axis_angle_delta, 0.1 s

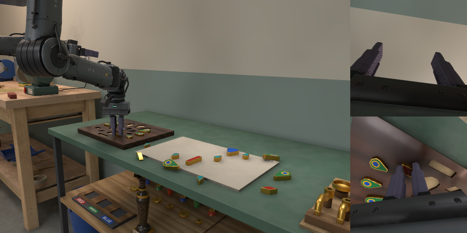R 291 -132 37, 0 0 -100, -63 78 0, 17. L 414 246 340, 98 -3 -17, 4 100 4, 94. Base. Camera -305 -985 323, 72 66 -21, 68 -74 1

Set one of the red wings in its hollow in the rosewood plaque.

right position: 0.0 0.0 -0.3; rotation: -0.83 -0.49 0.28 0.1; gripper: 0.0
left position: 0.0 0.0 0.0
base: 0.0 0.0 0.0
